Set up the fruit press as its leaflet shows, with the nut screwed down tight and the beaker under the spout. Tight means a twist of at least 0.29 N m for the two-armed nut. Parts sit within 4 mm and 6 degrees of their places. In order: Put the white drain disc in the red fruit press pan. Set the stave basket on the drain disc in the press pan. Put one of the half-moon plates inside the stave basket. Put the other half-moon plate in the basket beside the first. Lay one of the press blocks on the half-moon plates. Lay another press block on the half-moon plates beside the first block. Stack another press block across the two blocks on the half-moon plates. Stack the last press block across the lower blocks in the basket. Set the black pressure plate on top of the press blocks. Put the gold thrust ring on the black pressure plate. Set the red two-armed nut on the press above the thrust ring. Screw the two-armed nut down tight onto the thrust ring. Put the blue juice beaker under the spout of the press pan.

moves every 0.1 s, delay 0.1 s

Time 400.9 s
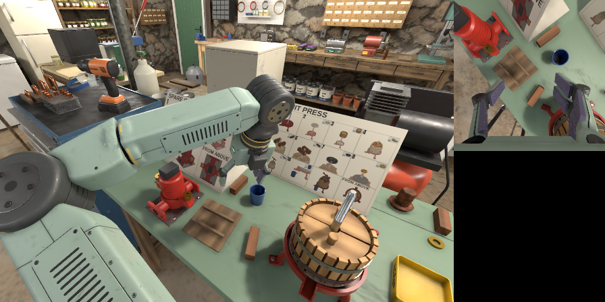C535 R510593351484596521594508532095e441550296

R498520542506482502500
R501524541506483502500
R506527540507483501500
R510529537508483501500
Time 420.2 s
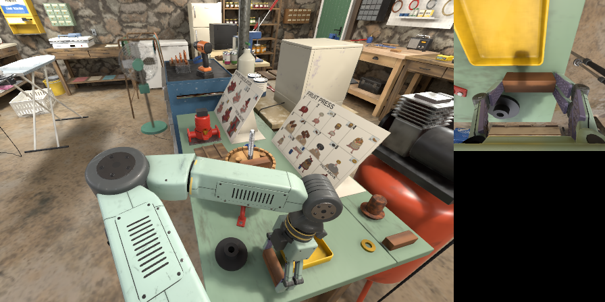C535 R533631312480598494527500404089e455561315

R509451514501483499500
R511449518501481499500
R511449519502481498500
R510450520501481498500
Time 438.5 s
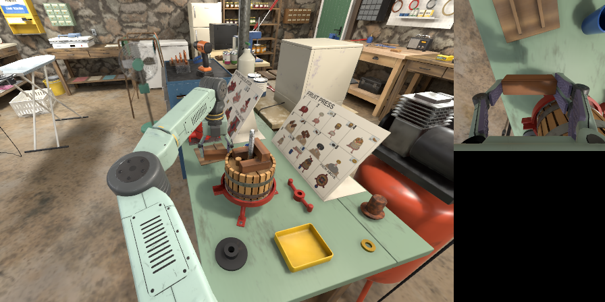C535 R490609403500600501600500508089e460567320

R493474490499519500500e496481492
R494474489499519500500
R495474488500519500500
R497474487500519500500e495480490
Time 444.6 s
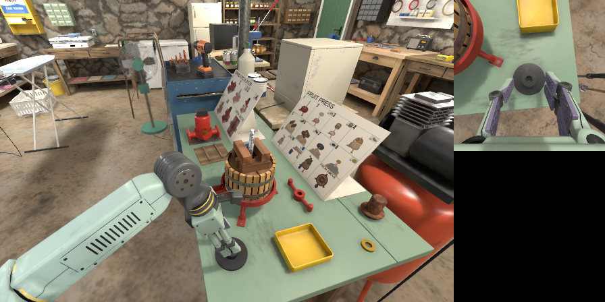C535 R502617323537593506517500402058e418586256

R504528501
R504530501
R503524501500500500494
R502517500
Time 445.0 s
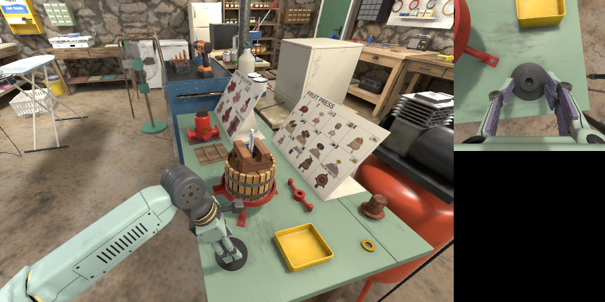C535 R503627323537593506517500401058e419591256

R502513500500500501460
R501508500500500501460
R500503500500500500460
R500500500500500500460
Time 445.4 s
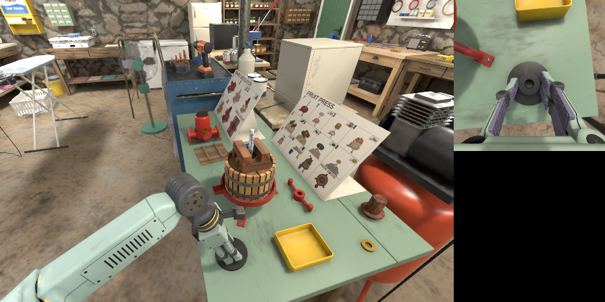C535 R504632323537593506517500401039e419593256

R500500500500500500490
R500500500500500500490
R500500500500500500490
hold
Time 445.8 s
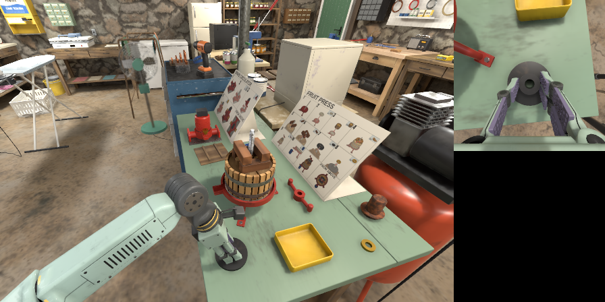C535 R504632323537593506517500401039e419594256

hold
hold
R501482502500497500500
R502463506500493501500
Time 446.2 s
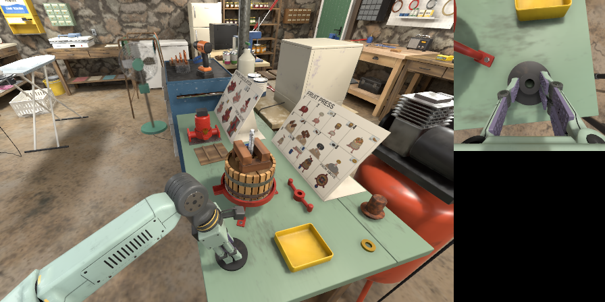C535 R504632323537593506517500401038e419594256

R503449511500489502500
R505445515499486502500
R506444519499485501500
R507444520500484501500
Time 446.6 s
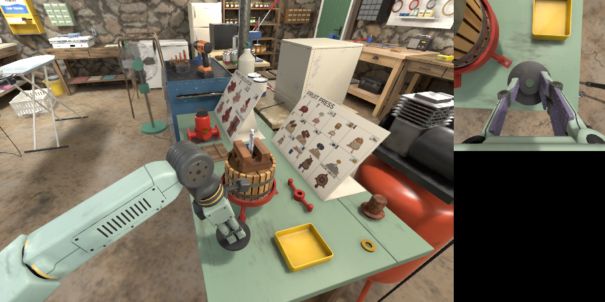C535 R505611328532594511534499406038e419580263

R506446519500484500500
R506446519500485500500
R506445520501485500500
R507446520501484501500
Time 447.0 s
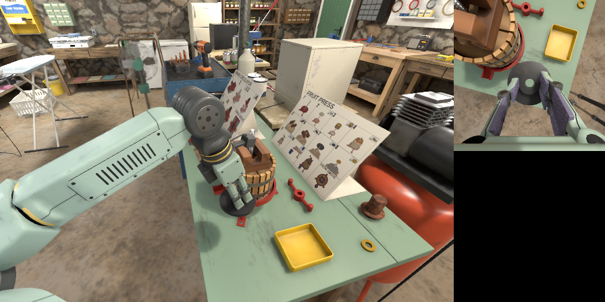C535 R508588336528594517554499416038e424562271

R506446520501484500500
R506445521501484500500e520466515
R507448523501485499500e520482527
R509452528502485499500e523493540
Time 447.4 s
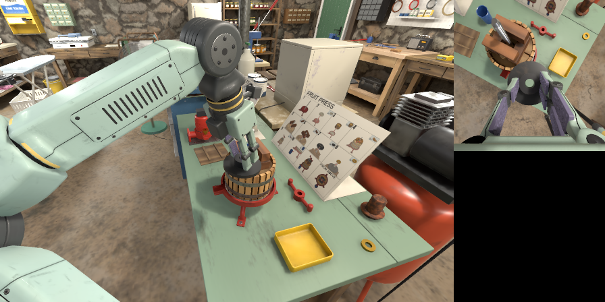C535 R510566345523594523572500430038e431545276

R512463537502484499500e526494542
R514477544502484499500e528495539
R514495544502486499500e524502534
R512507540502488499500e518505526
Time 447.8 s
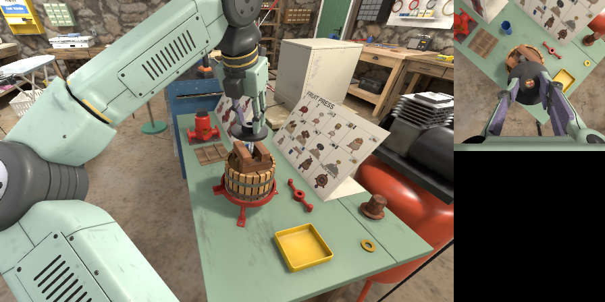C535 R515553361519594530585499448038e442542292

R509512531502490499500
R507510524502492499500
R504506513502496500500
hold
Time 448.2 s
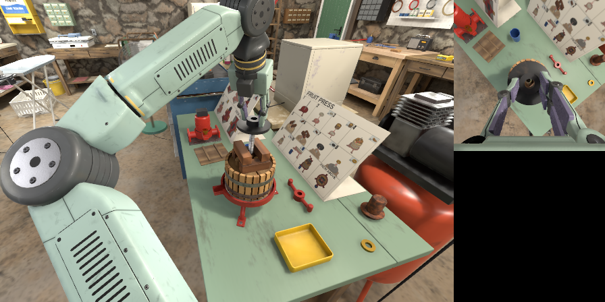C535 R519557373515593533592499460038e448543301

hold
hold
hold
hold
R499502500
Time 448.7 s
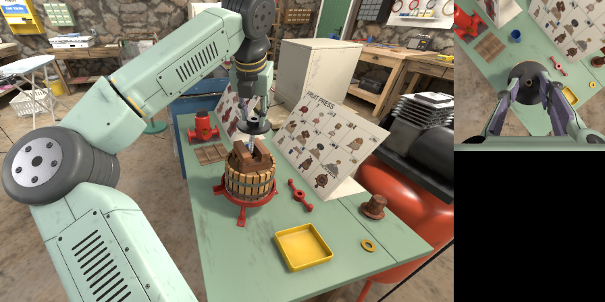C535 R519558373515593534592500460038e449543301

R498506500
R499509500
R500509500
R500512499
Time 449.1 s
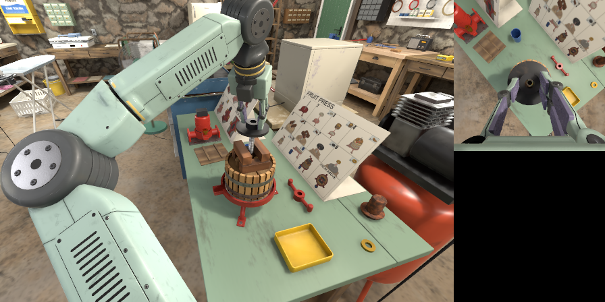C535 R519560373515593534592500460038e448545301

R499517499
R500523499
R500525500
R500521500
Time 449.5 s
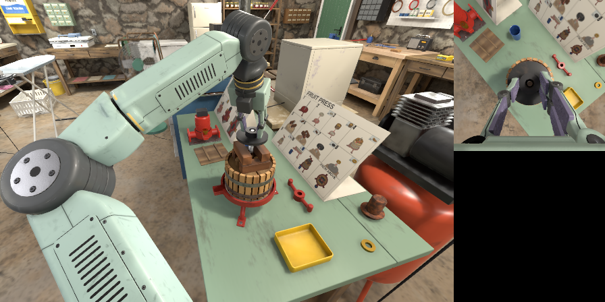C535 R519568373515593534591500460038e445548301

R500513499
R500505499
hold
hold
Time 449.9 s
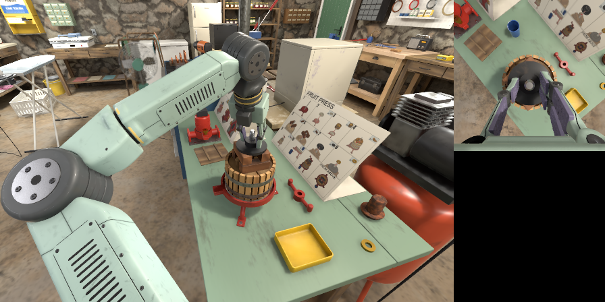C535 R519575373515593534592500460038e444552301

R500501500500500500515
hold
hold
hold
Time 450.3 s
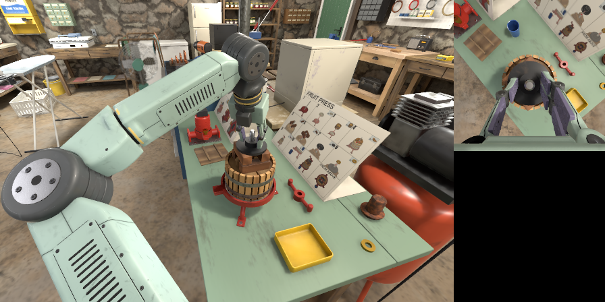C535 R519575373515593534592500460046e444552301

hold
hold
R502491502499500500500
R506476507499501501500
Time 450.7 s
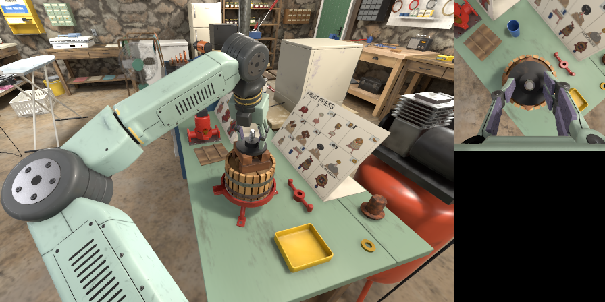C535 R519575373515593534592500460053e444552301

R519473511498502502500
R536485512497503503500
R548500506496503503500
R553508493496503503500
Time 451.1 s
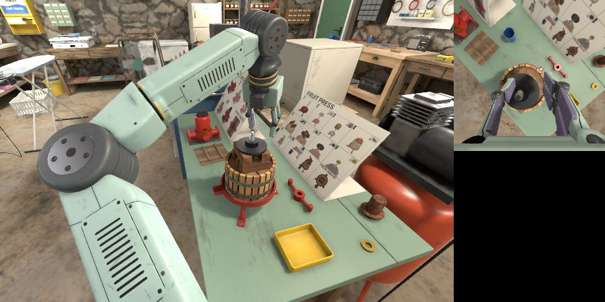C535 R527567377514594531590500457053e453545307

R552510480497503503500
R551511474497504503500
R550510472496504502500
R549510471496504502500
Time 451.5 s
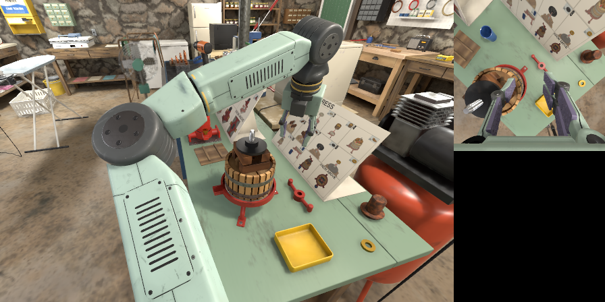C535 R551571370510597524588502452053e467542315

R549508468496504502500e535499515
R546505467496503503500e537509519
R544509465496503502500e535510517
R542518465496504502500e533507513
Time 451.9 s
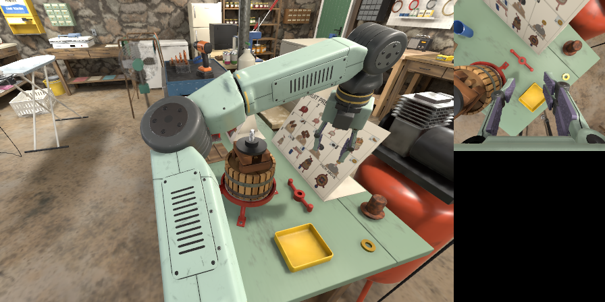C535 R569574358508598518586503448053e482541321

R538528467495504502500
R533536472495504502500
R530543475495504502500
R527546478496504502500
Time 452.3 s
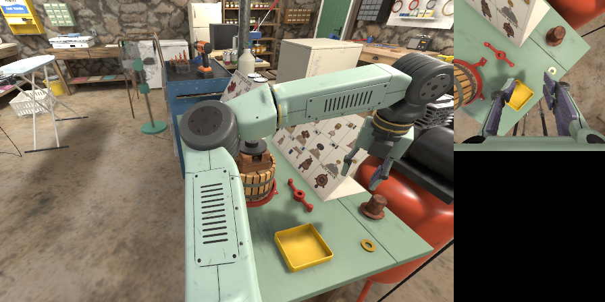C535 R587587343505599511582502443053e495545326

R525547479496504502500
R524549479495504502500
R523546481495503502500
R521541484496503501500
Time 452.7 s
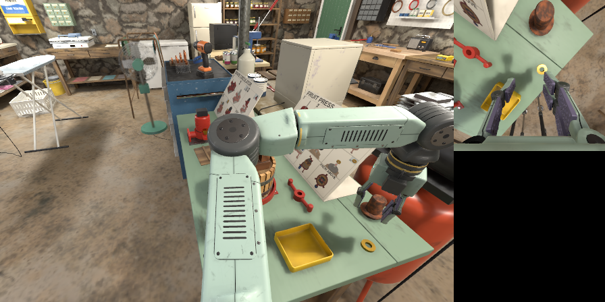C535 R597607334501600504579502439053e505553331

R517534486497503500500
R513526489498502500500
R508516493499501500500
R504507497
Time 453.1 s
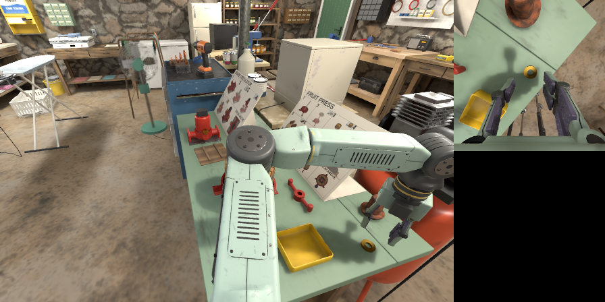C535 R604620329500600500577500436053e513560333

R501501499
hold
hold
R499514501
R498528502499501500500
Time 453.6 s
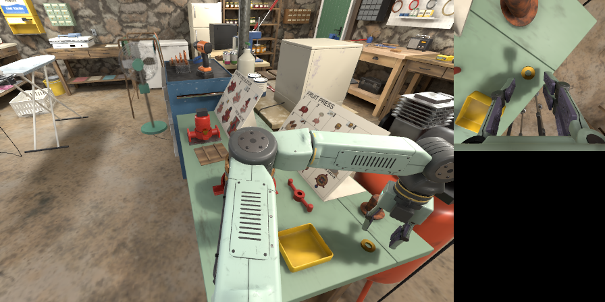C535 R604621328500600500577500436053e514561333

R499531502e499520504
R499525501500500500495
R500518499
R500513500500500500460
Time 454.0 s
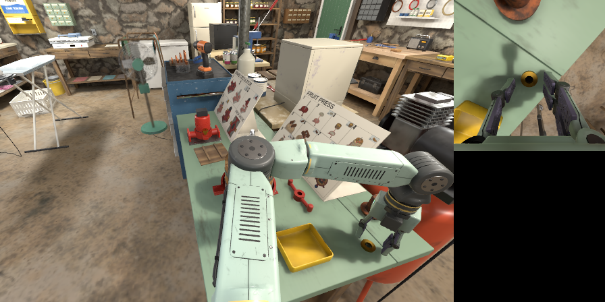C535 R604632329500600499576500435052e514568334

R500507500500500500460
R500503500500500500460
R500501500500500500462
hold
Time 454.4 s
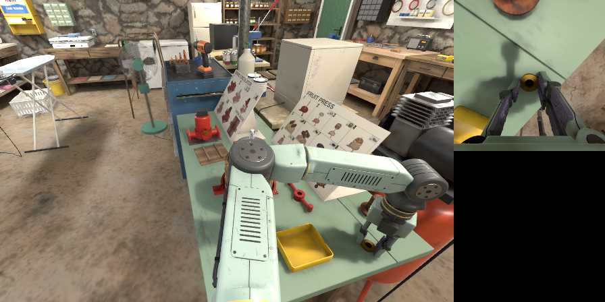C535 R604636329500600500576500435033e514569334

hold
R495484503500499500500
R489468506
R479459512500498500500
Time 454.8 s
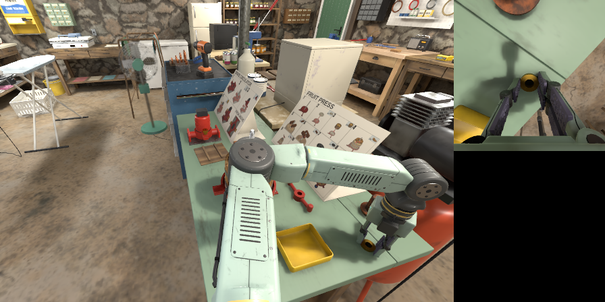C535 R603634329500600500577500436033e513568334

R471461517500497500500
R465462521500496500500
R464463522500496501500
R464464522500496501500
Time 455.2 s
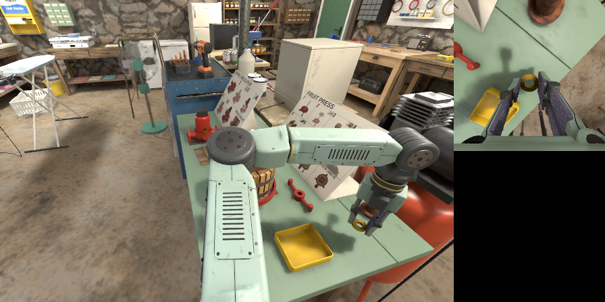C535 R592617336501600500579499439033e502560332

R464465521499496501500
R463464522500496501500
R463464522500496500500
R465465521500496500500
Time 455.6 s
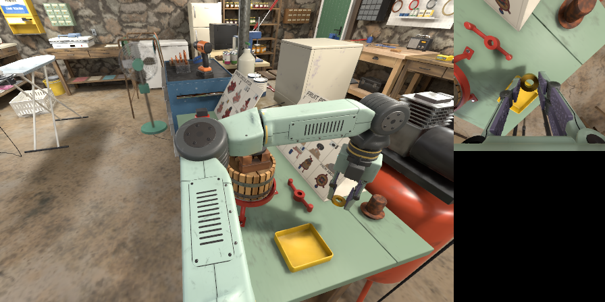C535 R577602345500600500583500443033e489554329

R465465522500496501500
R464464522500496501500
R463465522500496501500e484491490
R464466521500497500500
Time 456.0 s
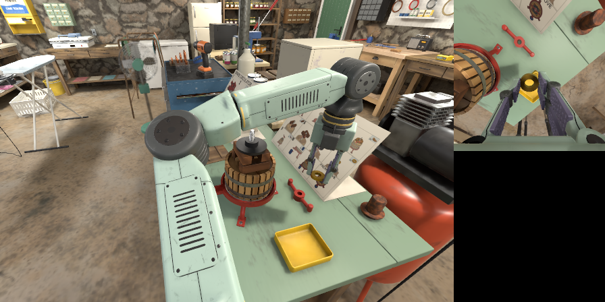C535 R562587354500600500586500448033e479548324

R464465522500497500500
R464466521500496501500
R462466522500496501500
R461470521500496501500
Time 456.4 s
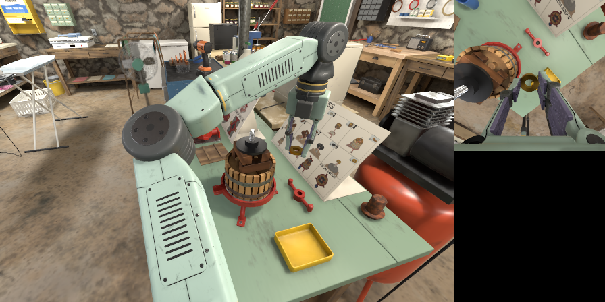C535 R546572363501600499588499453033e474544320

R459474520501496501500
R460483517501497501500
R462491514500497500500
R469498510500498500500
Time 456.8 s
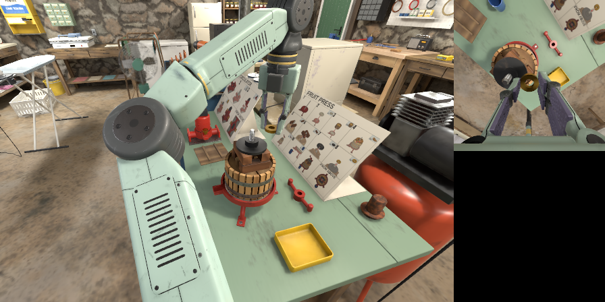C535 R530561371500600500590500457033e470540316

R477501507
R487501504500499501500
hold
hold
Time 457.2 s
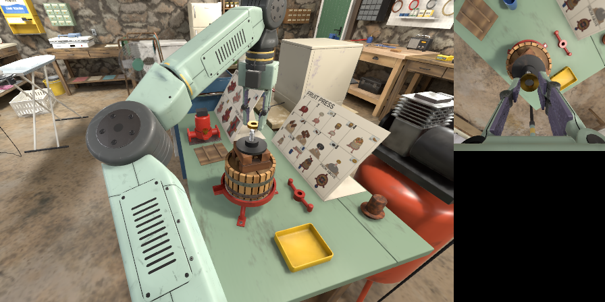C535 R520561374500600499591499459033e467540314

hold
R500504499
R500509499501500499500
R500511500
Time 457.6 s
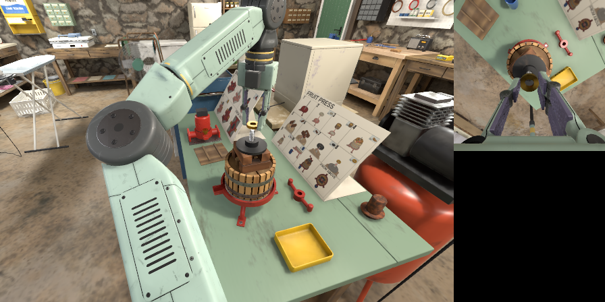C535 R520562374500600499592500460033e466541314

R501511500
R501514500
R500517500
R500516500
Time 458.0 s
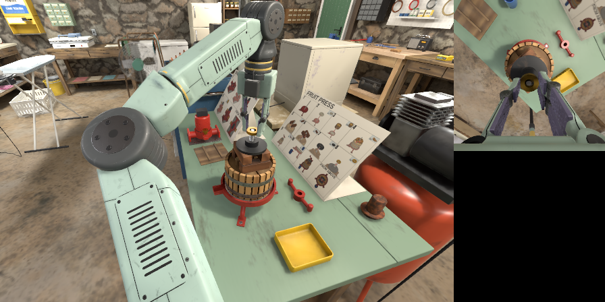C535 R520567374500600500592500460033e464543314

R500513500
R500507500
hold
hold
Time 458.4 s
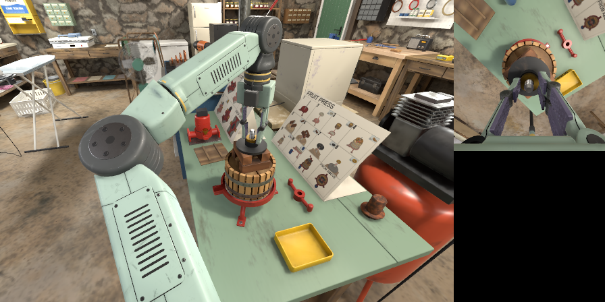C535 R520572374501600500592500460033e462546314

R500501500500500500516
hold
hold
hold
